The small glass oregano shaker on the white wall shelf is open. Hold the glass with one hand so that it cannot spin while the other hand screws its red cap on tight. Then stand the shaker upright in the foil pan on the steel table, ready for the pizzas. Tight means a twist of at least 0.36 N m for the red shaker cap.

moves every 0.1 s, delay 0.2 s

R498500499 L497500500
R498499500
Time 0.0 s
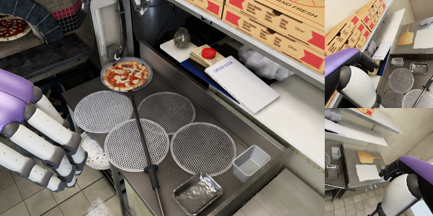C547 R436609328500600500599500486168t526481716i537682718m507683719r478684713l451681680e370548215 L460615482500600500401500514168t526519716i537318718m507317719r478316713l451319680e331599542

Ri501500500m501500500r500482502l500496502
Ri503500500m502500500r501428488l503461511
Ri504500500m503500500r503397448l510407492
Rm503500500r504413407l513394444
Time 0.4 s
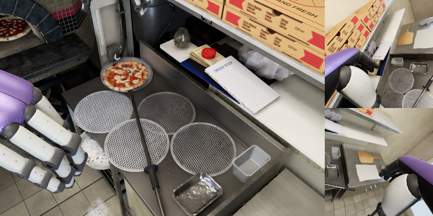C547 R436609328500600500599500486168t526482716i538682718m508683719r478656714l452670685e370548215 L460615482500600500401500514168t526519716i537318718m507317719r478316713l451319680e331599542

Rr504461420l509433421
Rr502493458l502481438
Rl500501476
Rr500500496l500503492
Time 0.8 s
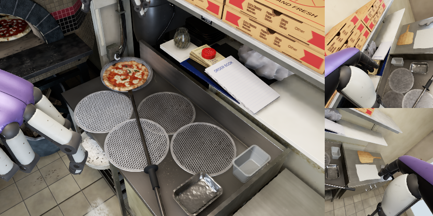C547 R436609328500600500599500486168t526481716i541682718m511683719r483570619l463566615e370547215 L460615482500600500401500514168t526519716i537318718m507317719r478316713l451319680e331599542

Rl501502495 Li499500500m500503500
Li496500500m500534497r500518502l500504502
Li493500499m501575473r501572489l503539511
Li492500499m503594433r503603448l510593492
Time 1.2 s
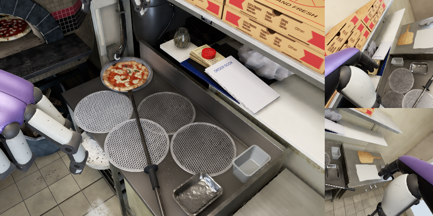C547 R436609328500600500599500486168t526481716i541682718m511683719r483570615l463569605e370548215 L460615482500600500401500514168t526518716i535318718m507326719r478320713l451320681e331599542

Li494500499m503568426r504587407l513606444
Lm503529448r504540419l509567421
Ll502519438
Lm501502489l500499476
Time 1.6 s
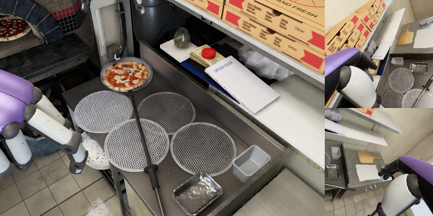C547 R436609328500600500599500486168t526481716i541682718m511683719r483570615l463569605e370548215 L460615482500600500401500513122t526519716i527318717m510423642r482430627l463434633e330598542

Lm500500492r500500497l500497492
Lr500499498l501498495
Ll501500497
Lt500498501i499505502l501500498
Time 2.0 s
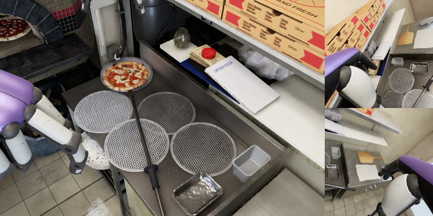C547 R436609328500600500599500486168t526481716i541682718m511683719r483570615l463569605e370548215 L460615482500600500401500514122t526519716i527318717m511424631r483430616l462431607e330599542

L498503500502500499500t500490501i499518502
L499509499504500499500t500487502i500519502
L501519498507499498500t500487501i500512500
L502528497510499497500i500510500
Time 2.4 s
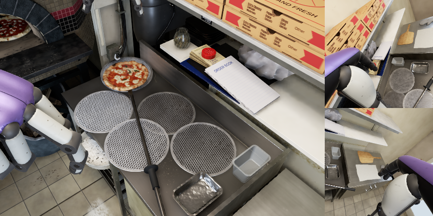C547 R436609328500600500599500486168t526481716i541682718m511683719r483570615l463569605e370548215 L461616482501600503401501514106t526511717i526335720m511424630r483430616l463431605e331599542

L503537496514499496500t500496500i500512500
L505543496516499495500i500511500
L506547496517499495500t500497498i500511500
L506548496518499495500t500490500i500504500
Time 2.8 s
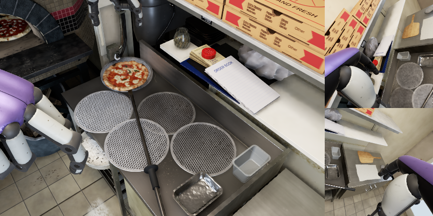C547 R436609328500600500599500486168t526481716i541682718m511683719r483570615l463569605e370548215 L464631482506597522401504511090t527502718i526348720m511424630r483430616l463431605e331600542

L506547496518499495500t500489500i500504500e520468486
L507545497517500494500t500489500i500504500
L509539501516503494500t500490500
L511532506515506495500t500489500
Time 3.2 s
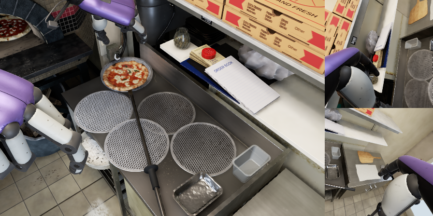C547 R436609328500600500599500486168t526481716i541682718m511683719r483570615l463569605e370547215 L469650482511587548401508510076t527491718i526355720m511424630r483430616l463431605e336591538

L513523511513509495500t499500500i500502500m500500499l500500499
L515515516513511495500t500494500i501509500m500500496r500500497l500500497
L516509521512513496500t500497500i500499500m500501500r500501500l500500499
L517506523512513496500t500496500i500498500m500500501r500500501
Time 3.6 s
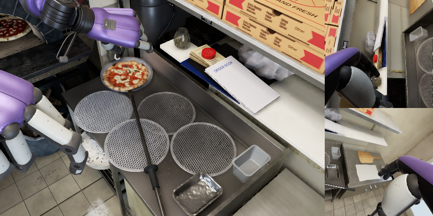C547 R436609328500600500599500486168t526481716i541682718m511683719r483570615l463569605e370548215 L476660486523573565403511522067t526484718i526360720m511423629r483430615l462431604e340590537

L517504525512513495500t500498500e501513504
L517504526513513495500l501500501e499506502
L517503526514513495500i500499500e500505501
L517504524514513496500e503509502
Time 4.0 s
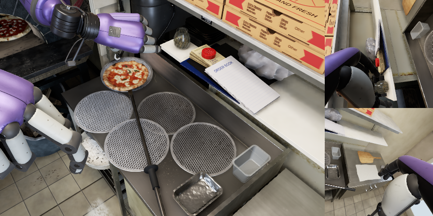C547 R436609328500600500599500486168t526481716i541682718m511683719r483570615l463569605e370548215 L486662495539558571410510542063t527480718i526358720m511424630r483430616l462431604e335599541

L517504523513513496500
L518504524513512495500
L516504523512511496500
L513504519510510497500
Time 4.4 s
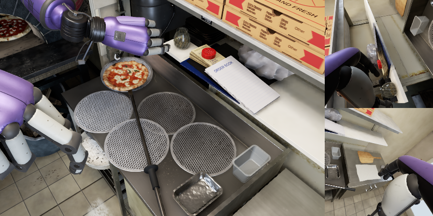C547 R436609328500600500599500486168t526481716i541682718m511683719r483570615l463569605e370548215 L496663505555541573419505559063t527479718i526357720m511424630r483430616l463431604e330600542

L509502514507508497500
L505501509505505498500
L502500505503503499500
hold
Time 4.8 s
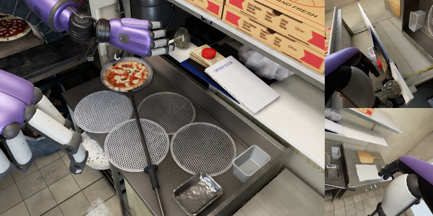C547 R436609328500600500599500486168t526481716i541682718m511683719r483570615l463569605e370548215 L502665511564530570426500568063t527479718i526357720m511424630r483430616l463431604e328600542

hold
hold
hold
hold
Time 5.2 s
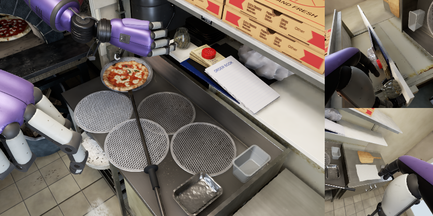C547 R436609328500600500599500486168t526481716i541682718m511683719r483570615l463569605e370548215 L503665511565530570427500568063t527479718i526357720m511424630r483430616l463431604e328600543

L497498500
L496497500
hold
hold
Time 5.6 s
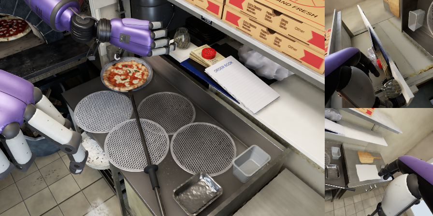C547 R436609328500600500599500486168t526481716i541682718m511683719r483570615l463569605e370548215 L503664511565530570427500568063t527479718i526357720m511424630r483430616l463431604e327599542

hold
hold
L505498503t500495500i500505500
L512497505
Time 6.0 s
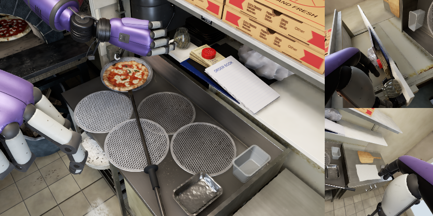C547 R436609328500600500599500486168t526481716i541682718m511683719r483570615l463569605e370548215 L503664511565530570427500568063t527479718i526357720m511424630r483430616l463431604e327599542

L519497508i500505500
L521497509t500496500i500505500e528546507
L520497511t500496500i500505500e527542505
L515497513i500505500e523528502
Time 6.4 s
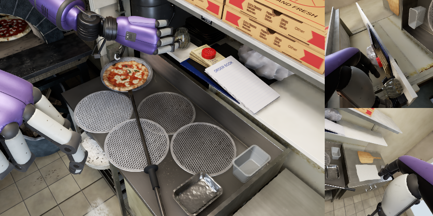C547 R436609328500600500599500486168t526481716i541682718m511683719r483570615l463569605e370548215 L511663514564530571426499567055t527474718i526363720m511424630r483430616l463431604e333606543

L512497515t500496500i500506500e519516500
L510496515500502498500t500496500i500506500e518511499
L509498516t500496500i500506500e519509498
L507500514t499495500i499506500
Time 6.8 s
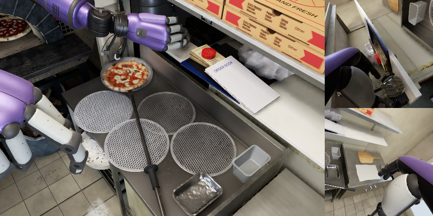C547 R436609328500600500599500486168t526481716i541682718m511683719r483570615l463569605e370548215 L519663520563530572425498567047t527469718i527370720m511424630r483430616l463431604e338610544

L504499511t499495500i499506500
L499498507t500494500i500506500
Lt500493500i500507500
Lt500492500i500507500
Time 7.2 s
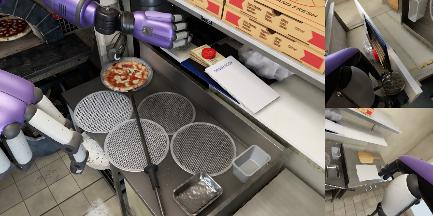C547 R436609328500600500599500486168t526481716i541682718m511683719r483570615l463569605e370548215 L524664524564530571426499567038t526464718i526376720m511424630r483430616l463431604e339612544

Lt500492500i500507500
Lt500497499i500507499
Li500507499
Lt501491498i500508498m500500499r500500498l500500499
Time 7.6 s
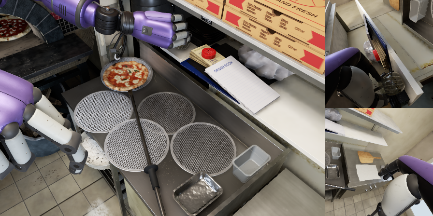C547 R436609328500600500599500486168t526481716i541682718m511683719r483570615l463569605e370548215 L524664524565529570427499568028t526457718i527383720m511424630r483430616l463431604e339614544

Lt502480496i502515496m500500495r500500495l501500496
Lt502471493i503523493m500501494r500500495l501499495
Lt502472493i503524493m500501494r500500495l502499496
Lm500500494r500500495l501499496
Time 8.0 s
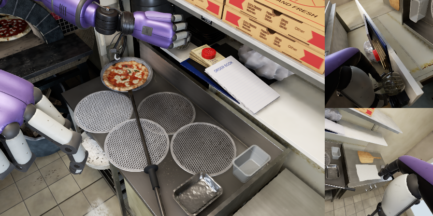C547 R436609328500600500599500486168t526481716i541682718m511683719r483570615l463569605e370548215 L524664524565529570427499568025t526456717i527385719m511424626r483430612l463431601e339614544

Lm500500494r500499495l501499496
Lt503473494m500500495r500499495l500499496
L492497505m500500495r500499495l500499496
Lm500500495r499499495l500499496
